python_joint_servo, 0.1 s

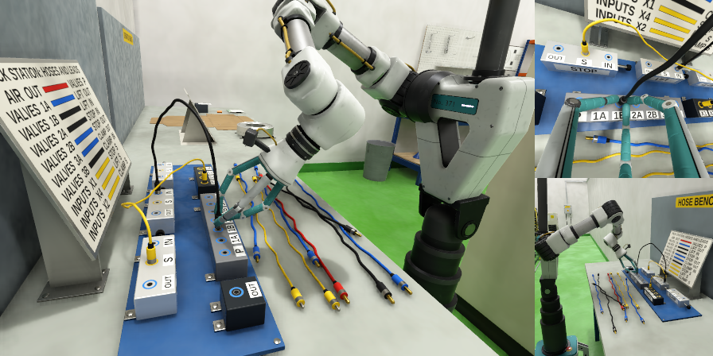R joints 126 5 -121 100 -102 76 31, 604 7 74, 60 -27 -75, -44 -90 -2, 11, tips 0 -17 199, 10 7 198, -2 6 196. Torso joints 274. Base. Camera 682 523 354, -29 -89 -35, -96 29 6
arm.servo_j([2.206, 0.088, -2.112, 1.749, -1.779, 1.334, 0.540])
arm.gripper.move(0.011)
arm.move_thumb(0.000, -0.017, 0.199)
arm.move_index(0.010, 0.007, 0.198)
arm.move_middle(-0.002, 0.006, 0.196)
torso.move(0.274)
base.move(0.000, 0.000, 0.000)

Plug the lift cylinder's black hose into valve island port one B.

arm.servo_j([2.158, 0.213, -2.028, 1.582, -1.535, 1.320, 0.192])
arm.gripper.move(0.010)
arm.move_index(0.009, 0.006, 0.198)
arm.move_middle(-0.001, 0.006, 0.195)
